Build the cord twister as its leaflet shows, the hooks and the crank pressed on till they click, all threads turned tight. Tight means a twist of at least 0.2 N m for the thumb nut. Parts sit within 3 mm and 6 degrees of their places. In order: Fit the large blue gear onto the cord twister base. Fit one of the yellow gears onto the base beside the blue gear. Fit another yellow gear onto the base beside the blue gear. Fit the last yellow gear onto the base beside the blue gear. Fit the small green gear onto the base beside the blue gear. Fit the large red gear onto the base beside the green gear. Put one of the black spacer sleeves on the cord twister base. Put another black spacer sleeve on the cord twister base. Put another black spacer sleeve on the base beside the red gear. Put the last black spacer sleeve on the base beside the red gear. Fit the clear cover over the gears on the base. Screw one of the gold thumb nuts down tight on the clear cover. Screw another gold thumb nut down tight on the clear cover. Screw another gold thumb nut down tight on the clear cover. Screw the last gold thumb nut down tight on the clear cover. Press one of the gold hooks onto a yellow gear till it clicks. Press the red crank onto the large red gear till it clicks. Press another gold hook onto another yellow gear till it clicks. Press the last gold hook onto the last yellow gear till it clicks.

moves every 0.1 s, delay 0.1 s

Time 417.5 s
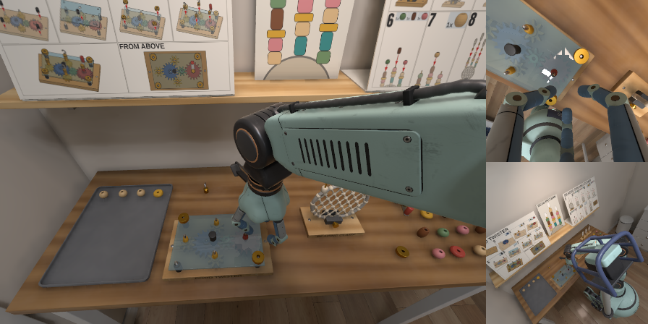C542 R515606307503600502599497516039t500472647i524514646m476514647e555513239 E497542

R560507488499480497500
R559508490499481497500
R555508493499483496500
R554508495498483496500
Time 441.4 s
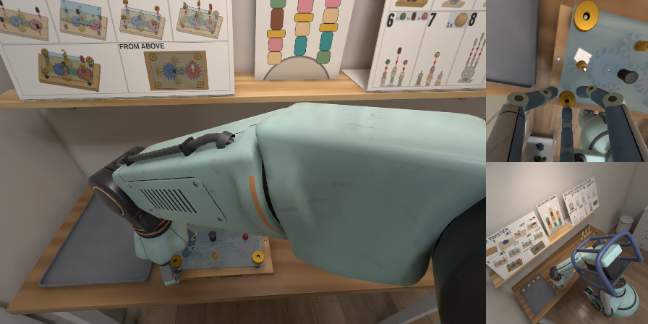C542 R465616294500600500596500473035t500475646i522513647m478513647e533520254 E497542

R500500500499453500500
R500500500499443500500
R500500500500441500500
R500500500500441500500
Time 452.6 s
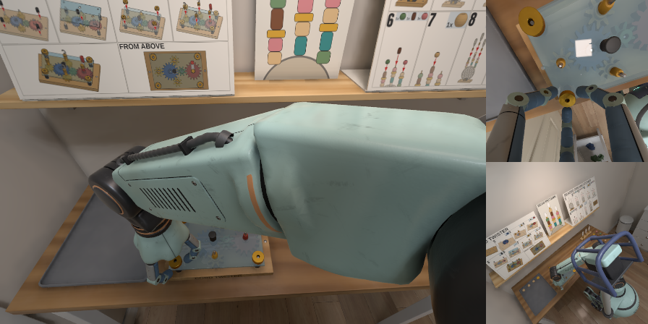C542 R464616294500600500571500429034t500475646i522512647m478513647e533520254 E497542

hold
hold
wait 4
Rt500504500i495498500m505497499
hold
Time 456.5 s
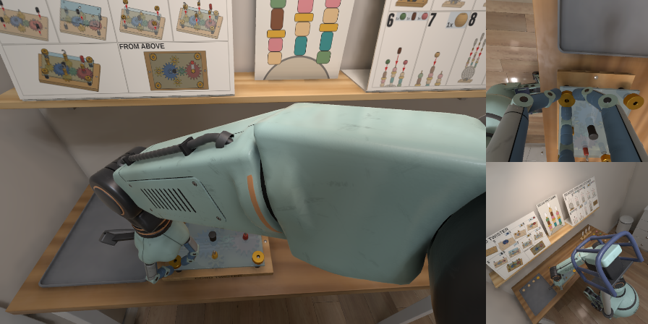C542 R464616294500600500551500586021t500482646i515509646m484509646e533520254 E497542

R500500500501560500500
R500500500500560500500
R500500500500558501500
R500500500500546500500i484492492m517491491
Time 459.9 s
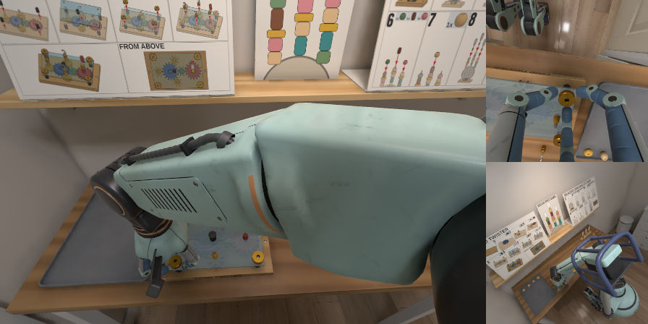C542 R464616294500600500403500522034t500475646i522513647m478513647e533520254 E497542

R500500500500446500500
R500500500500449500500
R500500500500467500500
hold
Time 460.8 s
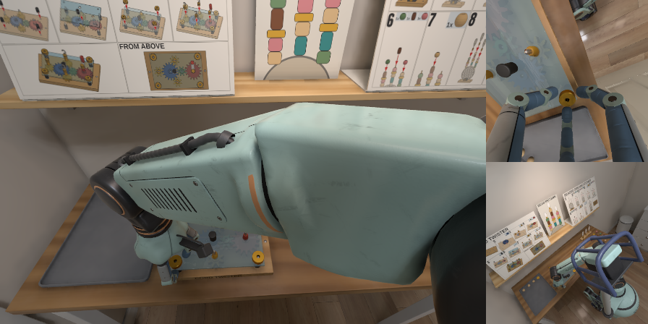C542 R464616294500600500422500437032t500476646i521512647m479512647e533520254 E497542

Rt500506500i495497500m505497500
Rt500506500i499500500m505497500
Rt500501499i498499499m501499499
Rt500508496i489493494m509495495
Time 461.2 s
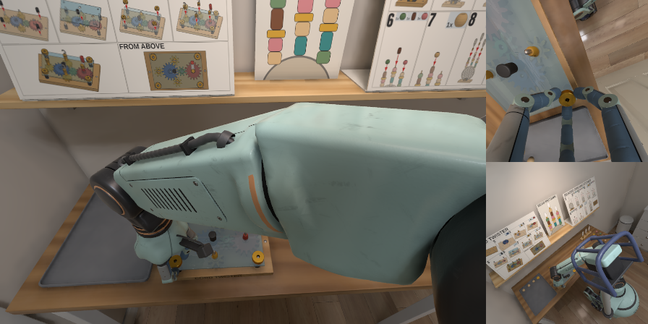C542 R464616294500600500422500437023t500481648i518511648m484510648e533520254 E497542

Rt500513493i482489490m516491490
R500500500500511500500t500514494i482489490m516490491
R500500500500532500500m516491491
R500499500500547500500t500513494
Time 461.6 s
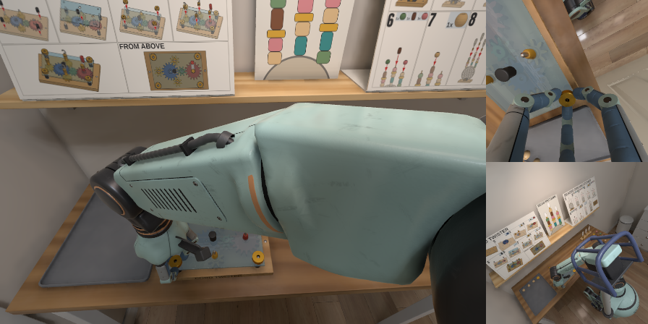C542 R464616294500600500414500448021t500482647i517509647m485509646e533520254 E497542

R500499500500552500500t500514493i481490490m516490491
R500500500500554500500t500516492i479489488m518489489
R500500500500552501500t500518491i477488486m520487487
R500499500500552501500t500518490i477487485m522487486
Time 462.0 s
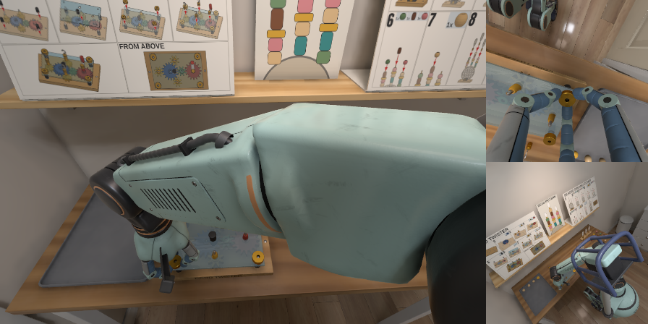C542 R465616294500600500403500523020t500482647i516509647m485509646e533520254 E497542

R500499500500552500500
R499500500500553500500
R499499500501553500500
R500499500501552500500
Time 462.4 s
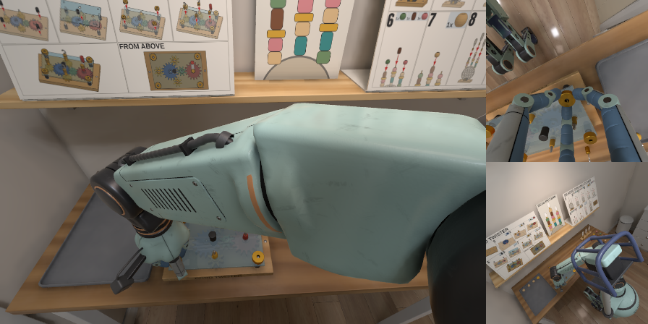C542 R465616294500600500456500590020t500482646i516509646m485509646e533520254 E497542

R500499500500553501500
R499499500500553501500
R499499500500552500500
R499499500500553500500
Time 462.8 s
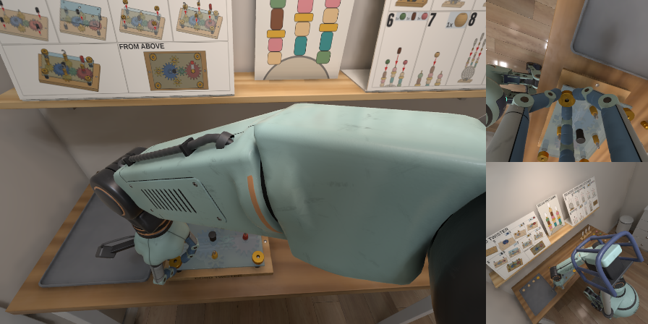C542 R465617294500600500524500597020t500482646i516509646m485509646e533520254 E497542

R499499501501553501500
R500499501501545501500
R499499501500533500500
R499499501500524500500
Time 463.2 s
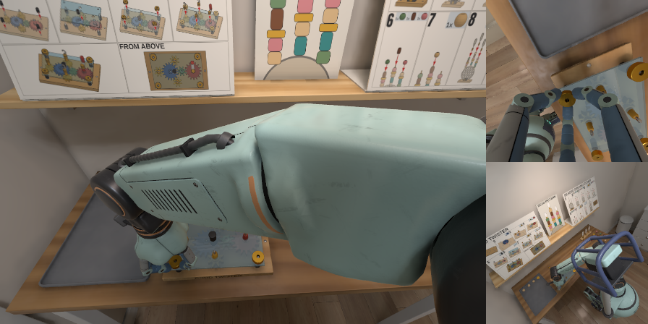C542 R465617294500600500584500554020t500482646i517508646m486510646e533520254 E497542

R499499501500520500500t500518491i476490486m520484486
R500499501501521501500
R500499501501521501500
R500499501500521500500
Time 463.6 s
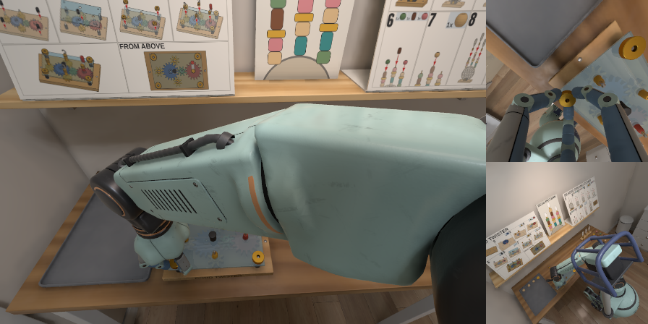C542 R465617294500600500596500526020t500482646i518507646m487512646e533520254 E497542

R499499501500520500500i474492486m518481486
R500499501500521500500i473494486m517479486
R500499500500521500500
R500499500500521500500i474498487m516476486
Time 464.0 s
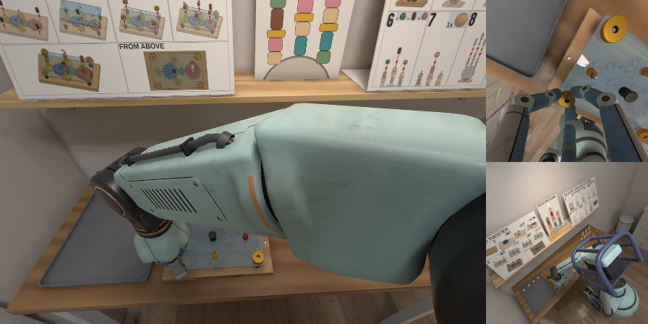C542 R465617294500600500600500500020t500482646i517504646m487514646e533520254 E497542

R500499500500520500500i473499487m515474486
R500499500500516500500
hold
Ri472499486m516475485
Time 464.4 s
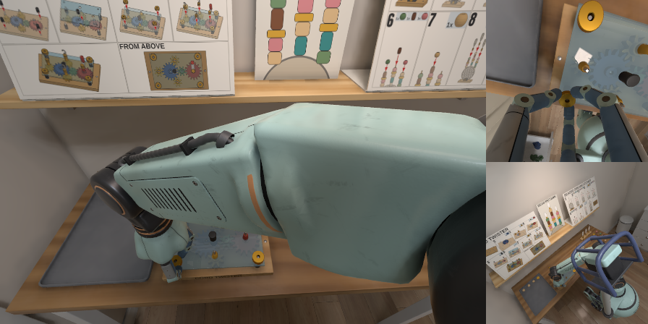C542 R465616294500600500597500475020t500482646i517505646m486512646e533520254 E497542

hold
hold
Rt500509496i487496494m511489493
Rt500501500i501499500m501501500
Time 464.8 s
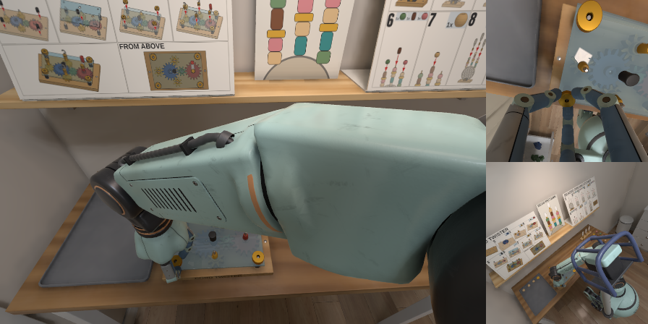C542 R465616294500600500597500475020t500482646i516507646m485511646e533520254 E497542

Rt500498500i502500500m499502500
Rt500496500i503501500m497502500
R500500500500501500500t500492500i507505500m492502500
Rt500492500i506506500m491502500
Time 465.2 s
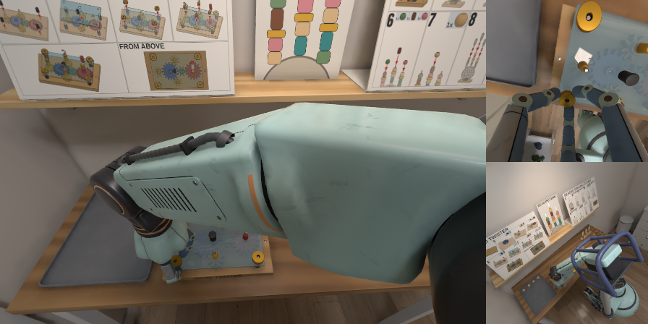C542 R464616294500600500597500474027t500479647i519507647m483514647e533520254 E497542

Rt500495500i504505500m494501500
Ri501503500m498500500
Rm500499500
Rm500499500
R500496500
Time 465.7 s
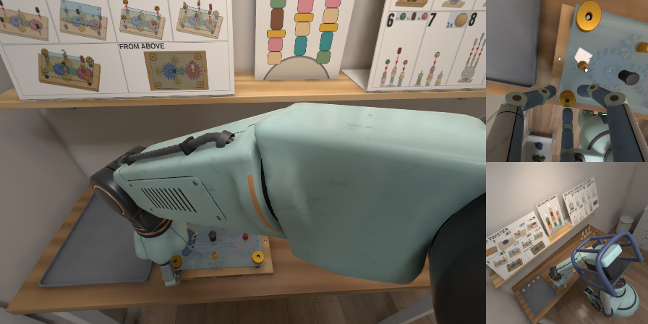C542 R464616294500600500597500474039t500472647i524513647m476515647e533520254 E497542

R500489500
R500485500
R500484500
R500487500
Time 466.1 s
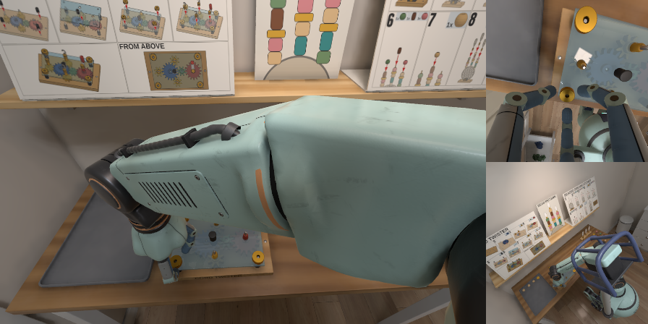C542 R464612294500600500597500474039t500472647i524513647m476514647e534520253 E497542

hold
hold
hold
R502496507501497500500t500505500i495498500m504497500
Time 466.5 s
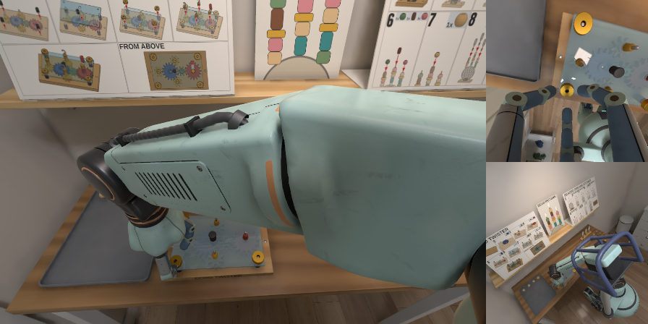C542 R465609294500600500597500474039t500472647i524513647m476514647e535519252 E497542

R506492515503494501500
R509492528505489502500t500502499i497499499m503498499
R512494541508483501500t500507497i490494496m510494496
R511499552510479499500t500503499i496498498m504498498
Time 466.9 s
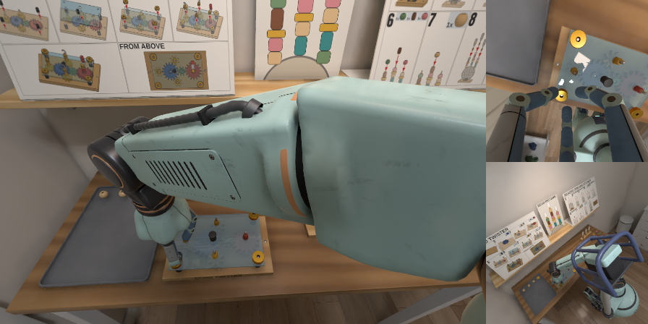C542 R467606301498600504599503483031t500476646i520512647m479512647e537519253 E497542

R509503558512477498500t500506498i492496497m507496497
R506507559514476496500t500508498i491495496m509495496
R505511558515476495500t500497502i505503503m496503503
R503515555514477494500i508504504m493504504
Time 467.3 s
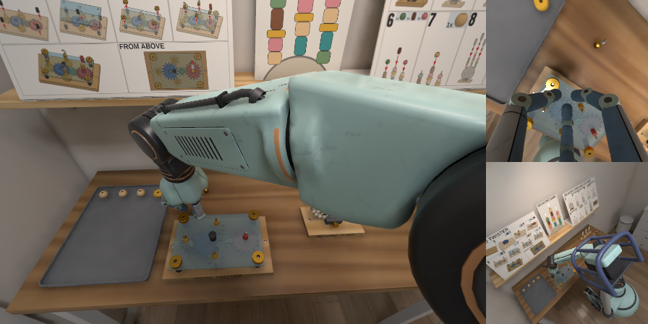C542 R471607326497598519598500517014t500483644i512507643m488507643e534522258 E497542

R502516550514479493500i509505504
R501514541512483493500m496502501
R501510528508488495500
R500506516505493497500
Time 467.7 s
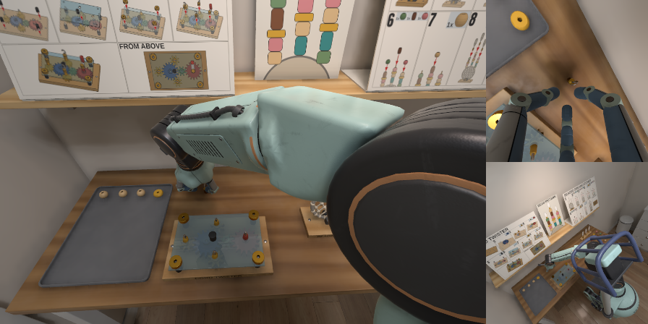C542 R472613347498593536588485545028t500478647i519511647m481511647e530527265 E497542

R500503507503497499500
R500501503
R500501501501499500500
hold
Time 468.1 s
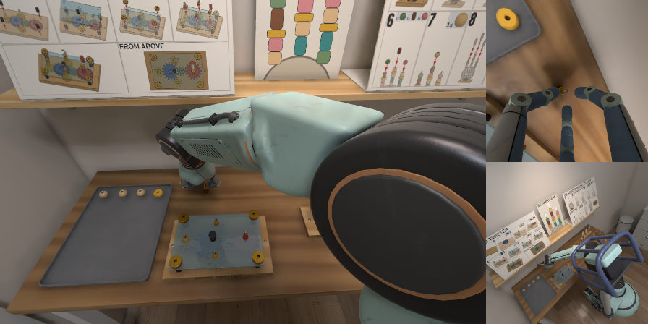C542 R472615352498591540585480550029t500478647i519511647m481511647e529528267 E497542

hold
hold
R500506502496500499500
R500513503493500499500
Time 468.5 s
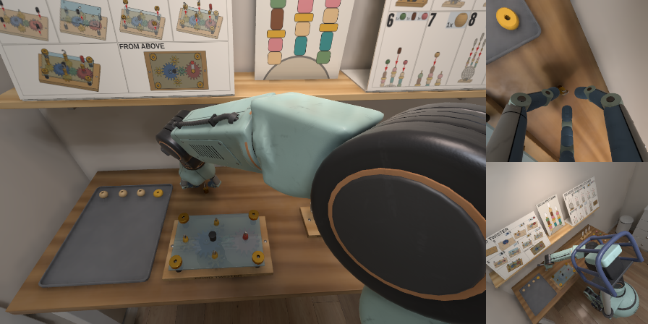C542 R472615352498591541584480550029t500478647i519511647m481511647e529528267 E497542

R500518504491500500500
R501520504490500500500
R500518504490500499500
R500516503491500499500
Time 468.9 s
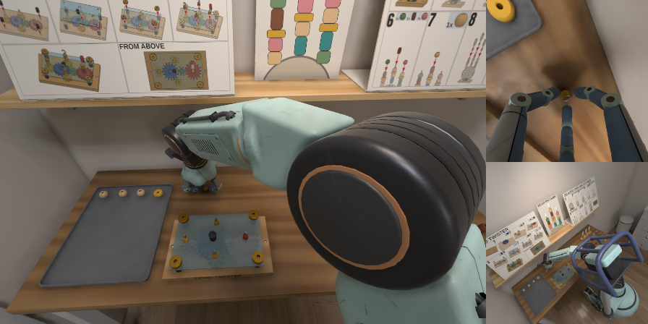C542 R472622353498596529584486553029t500478647i519511647m481511647e526533273 E497542

R500509502
hold
R500500499
hold
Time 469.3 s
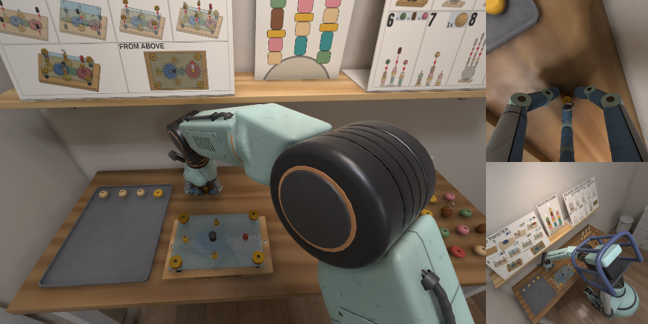C542 R472626354499598521584489554029t500478647i519511647m481511647e524537277 E497542

Rt500505500i495497500m504498500
hold
Rt500505500i495497500m504497500
Rt500505500i495497500m504497500
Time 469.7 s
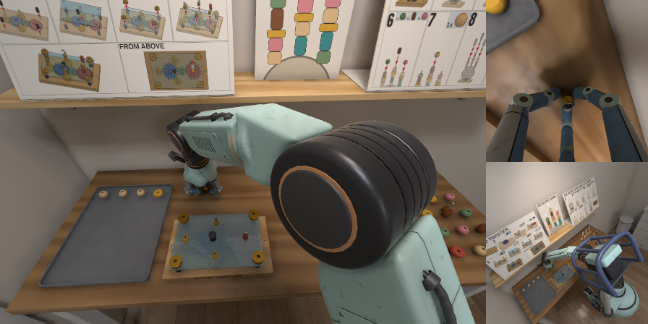C542 R472626354499598521584489554022t500481647i516510647m483510647e524537277 E497542

Rt500505500i495497500m504497500
Rt500505500i495497500m505498500
Rt500501500i499499500m505498500
Rt500503499i496498498m503499499
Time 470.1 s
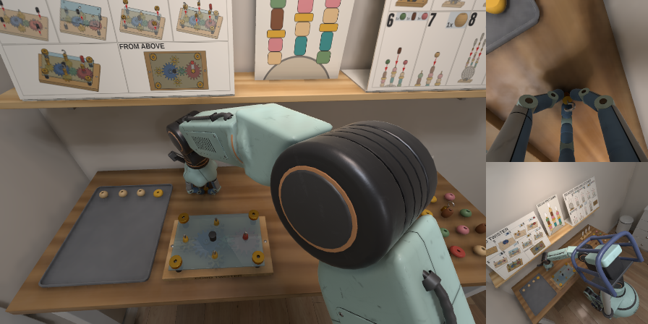C542 R472626354499598521584489554013t500486647i512507648m487507647e524537277 E497542

Rt500507496i491494494m508495495
Rt500509495i488493493m510494493
hold
R500496500504500501500m509495495
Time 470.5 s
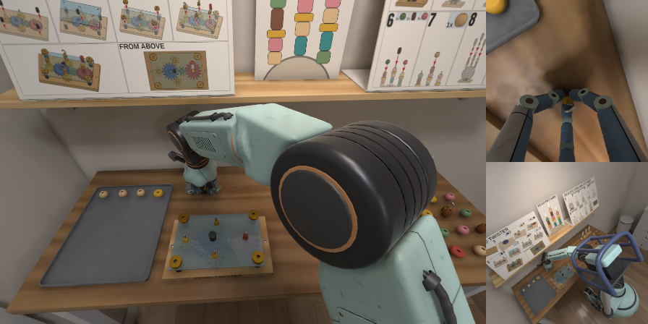C542 R472626354499598521584489554010t500487647i511506647m488507647e524537277 E497542

R500491499509500501500
R500488498512500500500
R500489498512500500500
R500493499508500501500
